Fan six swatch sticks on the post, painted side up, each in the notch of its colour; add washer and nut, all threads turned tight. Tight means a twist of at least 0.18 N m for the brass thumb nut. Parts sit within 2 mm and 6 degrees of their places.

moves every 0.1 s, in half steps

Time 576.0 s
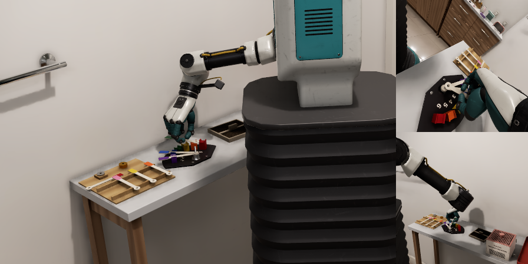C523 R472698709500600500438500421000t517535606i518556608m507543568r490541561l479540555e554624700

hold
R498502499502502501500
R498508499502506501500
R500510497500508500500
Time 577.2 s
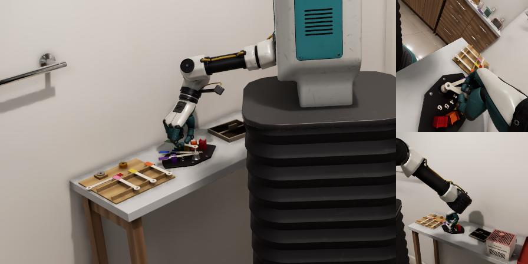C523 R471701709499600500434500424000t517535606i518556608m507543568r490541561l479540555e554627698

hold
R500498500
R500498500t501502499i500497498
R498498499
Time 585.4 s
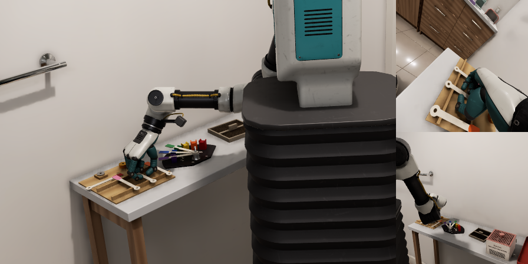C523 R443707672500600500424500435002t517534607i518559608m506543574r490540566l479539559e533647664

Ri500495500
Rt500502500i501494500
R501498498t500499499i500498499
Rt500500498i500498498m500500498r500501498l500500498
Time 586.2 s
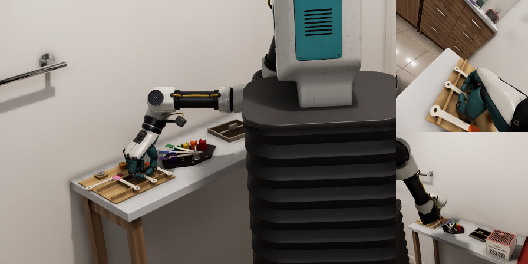C523 R443707672500600500424500435000t517535606i519556608m506543570r490540562l479539556e533647664

Rm500501498r500501498
R501496498
R501490498
R501482498
R503468500t500502500i500497499
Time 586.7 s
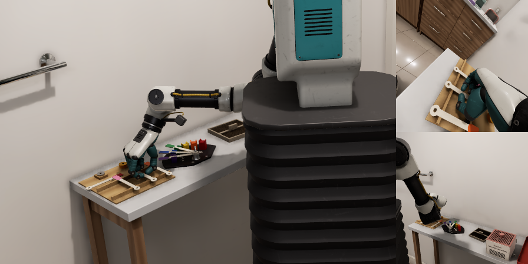C523 R443706672500600500424500435001t517535606i519556608m506544568r490541561l479540555e534647665

R508456506500502500500
R523454525500504500500
R541458545500508500500
R557472566500510500500
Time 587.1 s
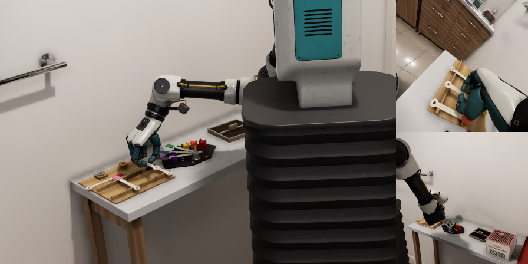C523 R447698677500600500422500437000t517535607i519556608m506544568r490541561l479540555e540645672

R565484575500512500500
R570492582500512500500
R571496580500512500500
R571496583500512500500
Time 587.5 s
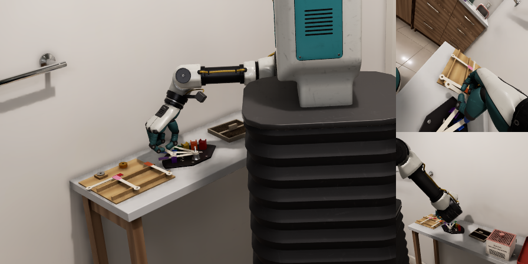C523 R460696693499600500417500444000t517535607i519556608m506544568r490541561l479540555e555635688

R569498579500514500500
R559498570500512500500
R550500558500510500500
R535502542501506498500
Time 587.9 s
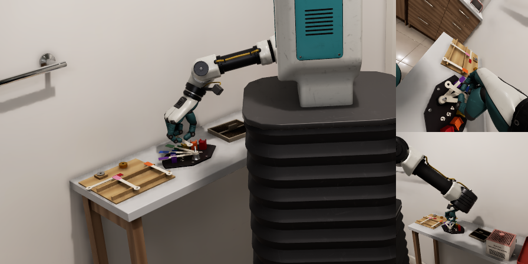C523 R472696707499600500413499451000t517535607i519556608m506544568r490541561l479540555e564621701

R525504529501504498500
R514504514
R509502508500502500500
R503500503
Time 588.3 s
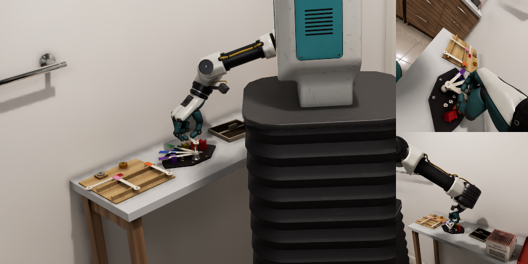C523 R476697712500600500412500452000t517535607i519556608m506544568r490541561l479540555e566617704

hold
hold
hold
R497502497500498500500
R494506498500496500500
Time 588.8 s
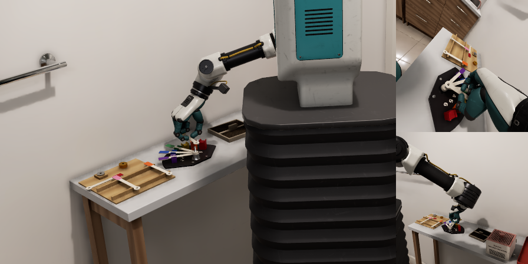C523 R476698712500600500412500452000t517535607i519556608m506544568r490541561l479540555e566617704

R493508496500494500500
R493506496
R494504498
R497502497
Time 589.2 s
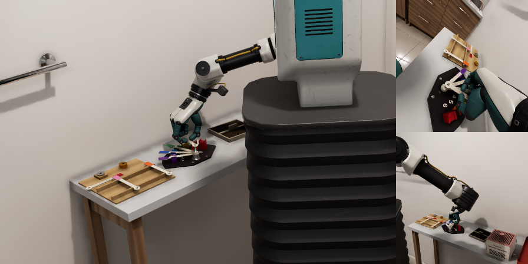C523 R474700712500600500413500450000t517535607i519556608m506544568r490541561l479540555e564620702

R497502497
R497502497
hold
R500500497
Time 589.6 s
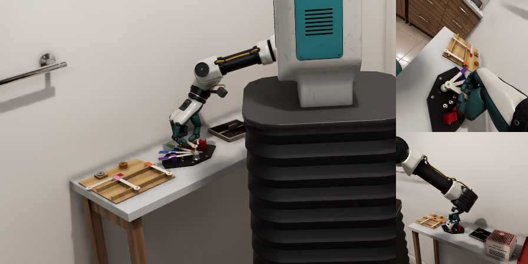C523 R474701712500600500413500450001t517535607i519556608m506544568r490541561l479540555e563622701

R501500498
hold
R500498500
hold
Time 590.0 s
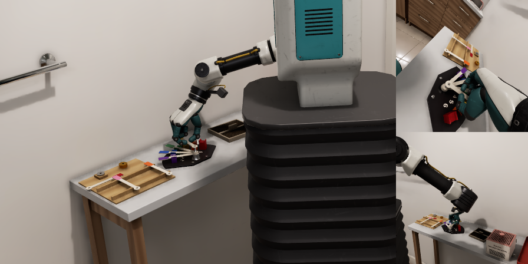C523 R474701712500600500413500450001t517535607i519556608m506544568r490541561l479540555e563622701

R498500499
R498500496
hold
R500498497
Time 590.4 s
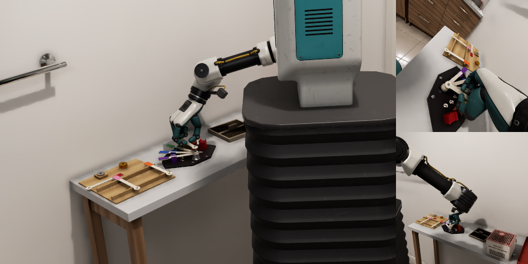C523 R474701712500600500413500450001t517535607i519556608m506544568r490541561l479540555e563622701

hold
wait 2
R500502497
R500508497
R500510497
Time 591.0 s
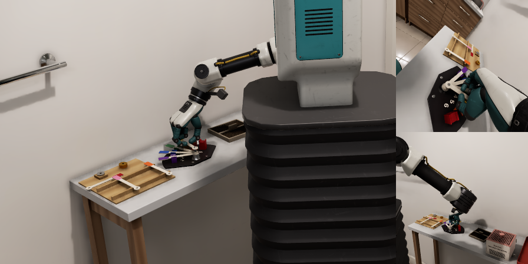C523 R474703712500600500413500450001t517535607i519556608m506544568r490541561l479540555e563623700

R500508497
R500506497500502500500t501502498i500498499
hold
R500500497
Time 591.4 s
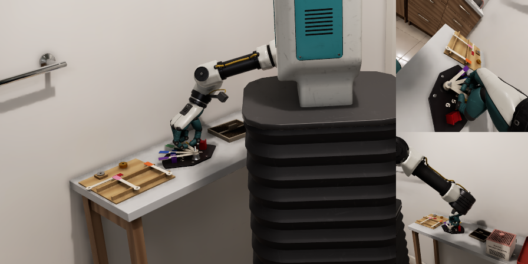C523 R474704712500600500413500451001t517534606i519556608m506544568r490541561l479540555e562625699

hold
hold
Rt501501500i500499500
Rt500500501i500499500
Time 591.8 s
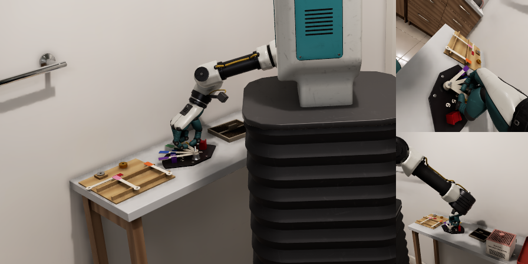C523 R474704712500600500413500451001t517534606i519556608m506544568r490541561l479540555e562625699

Rt500498500i500502500
Rt500496500i499504500
hold
R500498500t500497500
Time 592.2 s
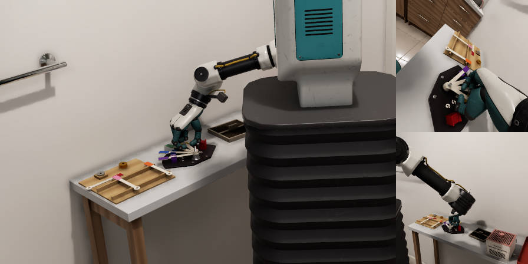C523 R474704711500600500413500451005t517532606i518559608m506544568r490541561l479540555e562625699

Ri500501500
Rt500497500
R502496501
R503488500
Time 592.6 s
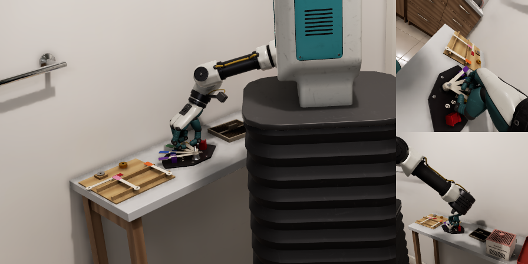C523 R474704712500600500413500451006t518531605i518560608m506544568r490541561l479540555e562625699

R501478498t499496501
R497464495
R487460478500496500500t500502500i500502500m500500502r500500502l500500502
R472464458500492500500t500504500r500499503
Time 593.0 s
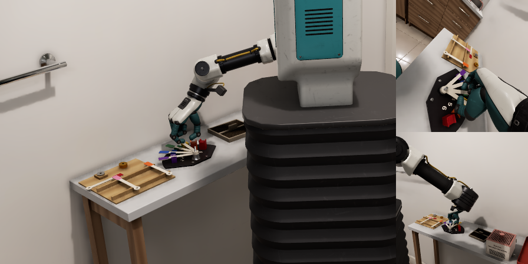C523 R473698710500600500414500450008t517530606i518561608m506544569r490541562l478540556e564621702

R458474436500488500500m500500502
R446484421500488500500m500500502r500500502l500500502
R442492414500486500500m500500502r500500502
R440498413500486500500i500500499m500500502
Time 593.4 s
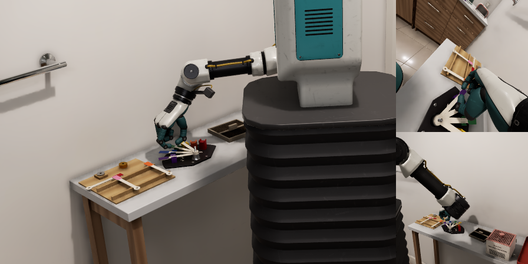C523 R463696695500600500418500442006t517532606i518562608m506544572r490540565l478540558e558631693

R446502421500486500500m500500502r500500502l500499501
R453508432500488500500l501499501
R464514449500490500500m500500502
R479518466
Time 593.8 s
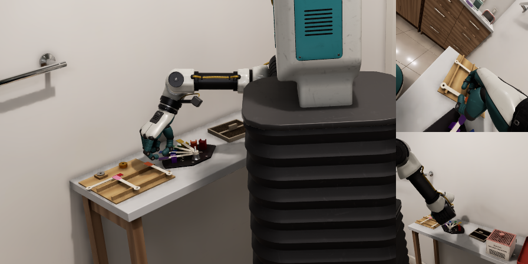C523 R454698682500600500423500436005t517532606i518562608m506544574r490540566l479539559e548641680

R490516481
R496510492502498501500
R498504496
hold
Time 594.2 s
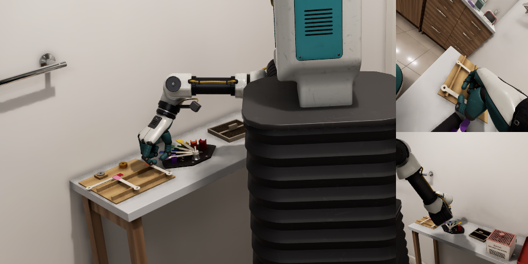C523 R453701681499600500424500435005t517532606i518562608m506544574r490540566l479539559e546643677

hold
hold
R501504498
R501510498
R503522500
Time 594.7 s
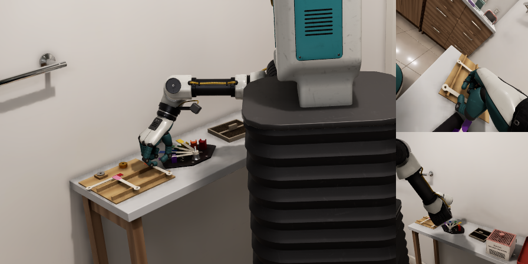C523 R454702681499600500424500435005t517532606i518562608m506544574r490540566l479539559e546643676

R502530501
R502528501
R500514497
R500502497
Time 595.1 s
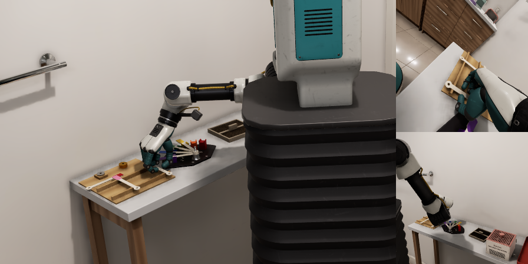C523 R454707681499600500424500435005t517532606i518562608m506544574r490540566l479539559e545644674

hold
R501498498
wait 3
Rt500505500i500495500
hold
Ri500495500
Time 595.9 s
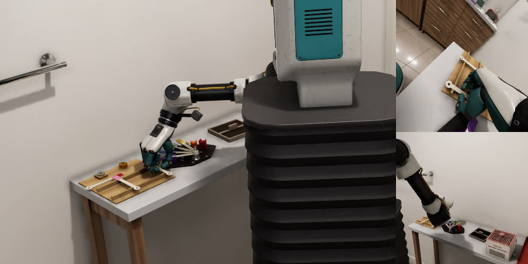C523 R454707681499600500424500435000t517536606i518559608m506544574r490540566l479539559e545644674

Ri500495500
Rt500498499i500498499m500500499r500500499
Rt500499499m500500497r500500497l500500498
Rt501502499i501498499
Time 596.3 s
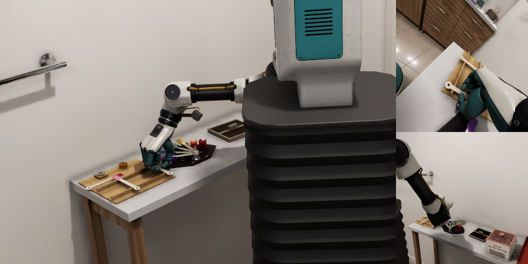C523 R454707681499600500424500435001t517535606i519557608m506544573r491540565l479539559e545644674

Rm500500497r500500497l500500497
Rm500500497r499500497
Ri500498499m500500497l500501498
Rr500501498
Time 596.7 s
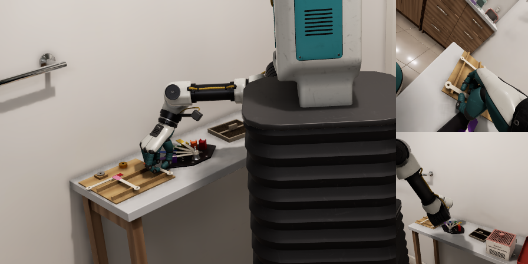C523 R454707681499600500424500435000t518535606i519557608m506544569r490540562l479540556e545644674

Rr500501499
R498494499
R498488499
R500474500500502500500
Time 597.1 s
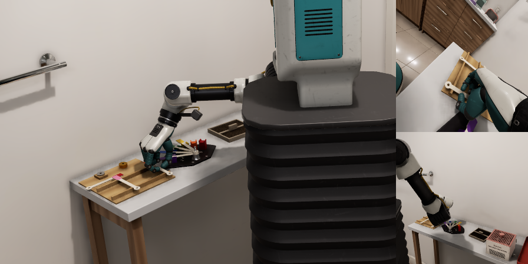C523 R454707681499600500424500435000t518535606i519557608m506544568r490541561l479540555e545644675

R504462501
R516454516500510500500
R531456534500522500500
R549464554500534500500
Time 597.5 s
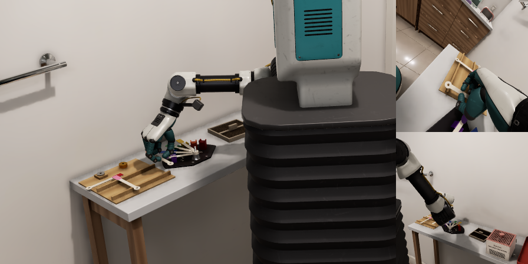C523 R456699685500600500419500441000t518535606i519557608m506544568r490541561l479540555e551641681

R561478570500540500500
R569488579500546500500
R571494580500548500500
R566498574500546500500
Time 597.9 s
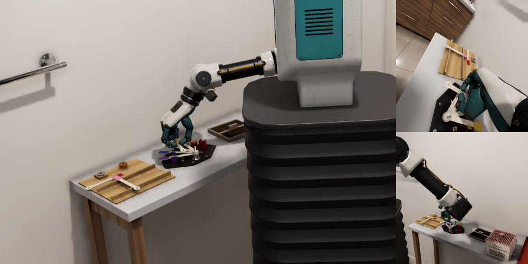C523 R469696700500600500405500468000t518535606i519557608m506544568r490541561l479540555e567627695

R555500562500538500500
R541500548500530500500
R529502534500522500500
R519504524500514500500
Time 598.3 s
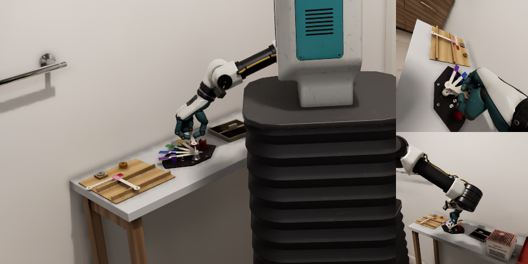C523 R478697711499600500401500489000t518535606i519557608m506544568r490541561l479540555e575616702

R511504512500508500500
R503500505
R501500498501502498500
hold
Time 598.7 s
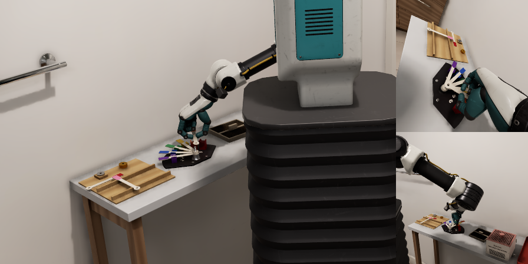C523 R480698713500600500400500493000t518535606i519557608m506544568r490541561l479540555e575615702

R500498497
hold
hold
R497502500
R496504502500502500500
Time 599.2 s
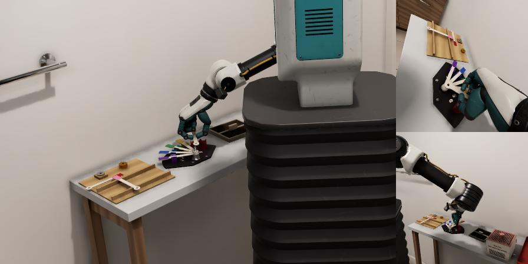C523 R480698713500600500400500493000t518535606i519557608m506544568r490541561l479540555e575616702

R494506500
R494504500500502500500
R496504499
R497504500
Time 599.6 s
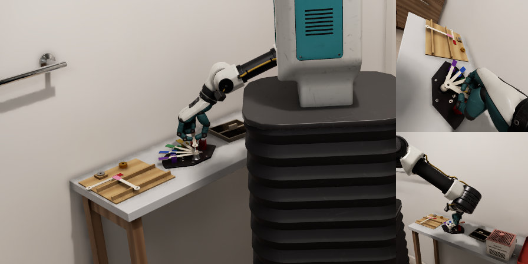C523 R479700713500600500400500494000t518535606i519557608m506544568r490541561l479540555e575618700

R497502500
R496502499
R497502497
hold
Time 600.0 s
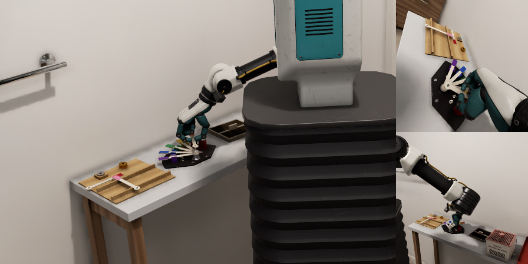C523 R479701714500600500400500494000t518535606i519556608m506544568r490541561l479540555e574620699

R503500497
hold
R501498498
R497498500
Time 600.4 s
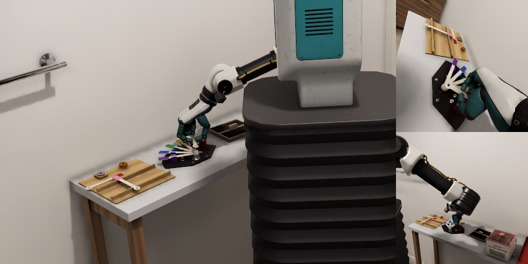C523 R479701714500600500400500494000t518535606i519556608m506544568r490541561l479540555e574620699

hold
R497500497
hold
R500498497
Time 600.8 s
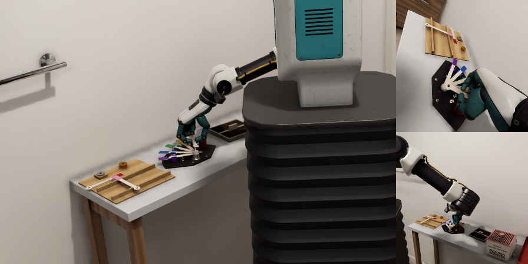C523 R479701714500600500400500494000t518535606i519556608m506544568r490541561l479540555e574621699

hold
hold
hold
R500494497500504500500
R501490496500510500500
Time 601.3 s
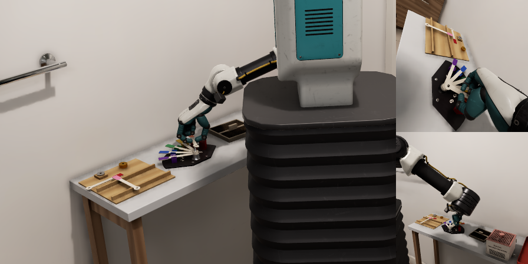C523 R479701714500600500400500495000t518535606i519556608m506544568r490541561l479540555e574620699

R502488494500510500500
R501492496500508500500
hold
R497500497
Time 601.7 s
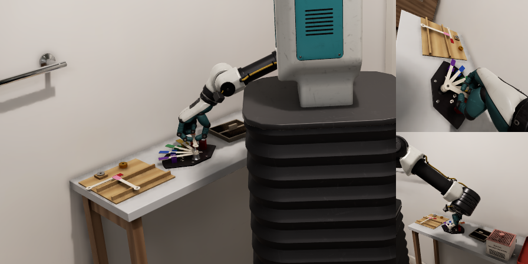C523 R479700713500600500400500500000t518535606i519556608m506544568r490541561l479540555e576620699

R496502499
R496504499
hold
R498502496
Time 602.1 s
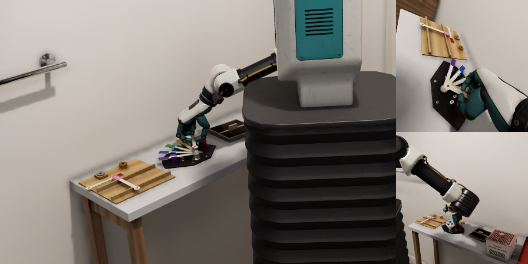C523 R479701713500600500400500501000t518535606i519556608m506544568r490541561l479540555e575622698

R501500496
R503500497
R503498500
R499498502
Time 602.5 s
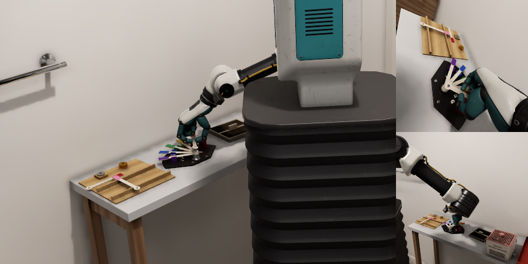C523 R479701713500600500400500501000t518535606i519556608m506544568r490541561l479540555e575622698

hold
R496498499
R497500497
R500500497
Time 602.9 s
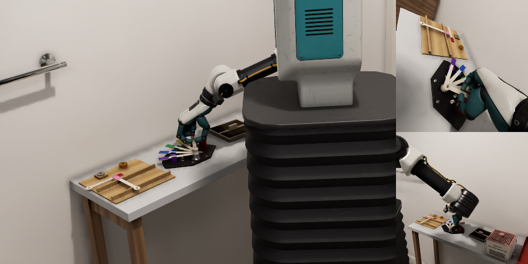C523 R479702714500600500400500500000t518535606i519556608m506544568r490541561l479540555e575622697

R500498497
hold
hold
R500500497
R500504497500502500500
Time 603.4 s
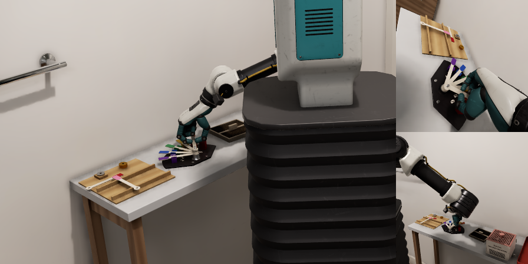C523 R479702713500600500400500500000t518535606i519556608m506544568r490541561l479540555e575622697

R498506499
R498506499
R498504499
hold
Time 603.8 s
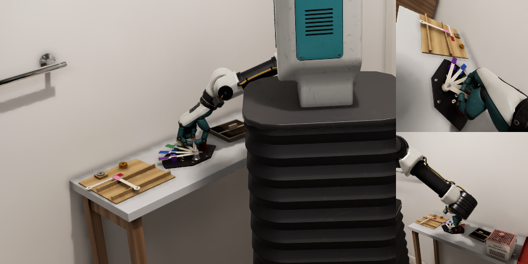C523 R479704713500600500400500501000t518537606i519556607m506544568r490541561l479540555e575624696

R498500499501502498500i500498499
hold
R500498497
hold
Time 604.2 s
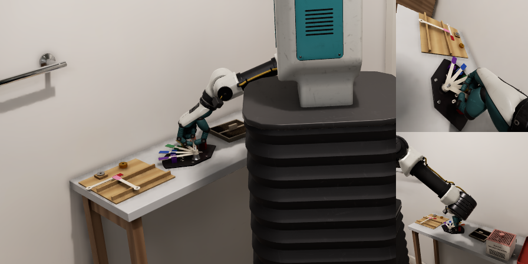C523 R479704713500600500400500502000t518537605i519555607m506544568r490541561l479540555e574625695

hold
hold
hold
hold
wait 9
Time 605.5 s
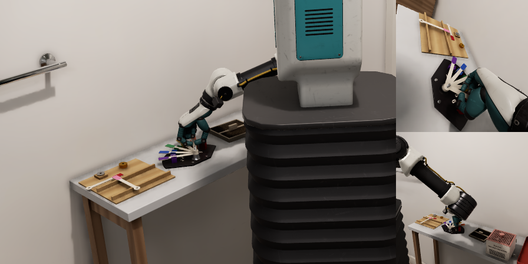C523 R479704713500600500400500502000t518537605i519555607m506544568r490541561l479540555e575625695

Rt500499501i500501500m500500501r500500501l500499501
Rt500497501i500504500m500499503r500499503l500500502
Rt499495501i499506500m500499504r500499505l500500502
Rm500499504l500500502
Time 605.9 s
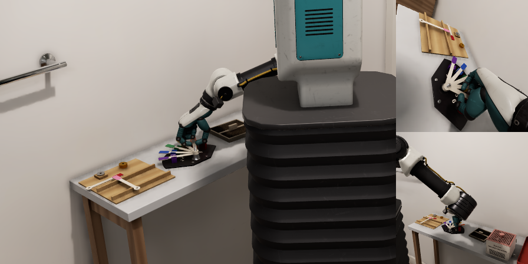C523 R479704713500600500400500502002t518534606i518560607m506543572r490540565l478540557e575625695

Rm500500502
R498496499m500501502l500500501
R498490499l501500501
R497480497
R492468494500498500500
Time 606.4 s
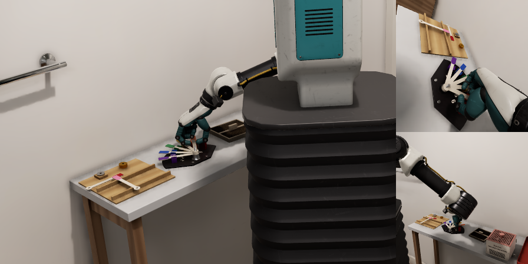C523 R479703713500600500400500502005t517532606i518562608m506543574r490540566l479540559e575623696

R483462489l500499501
R461464475500496503500
R438474461499494504500
R419484447499492504500
